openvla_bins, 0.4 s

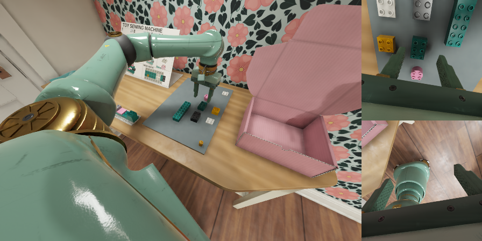R 413 142 134, 0 66 75, 66 56 -50, 110. L 100 -109 557, -1 67 74, -82 -43 38, 58. Base. Head 49 49. Camera 424, 0 -66 -75

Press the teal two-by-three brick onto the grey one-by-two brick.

128 128 128 128 128 128 255 134 132 134 127 121 122 133 128 128 128 128 128
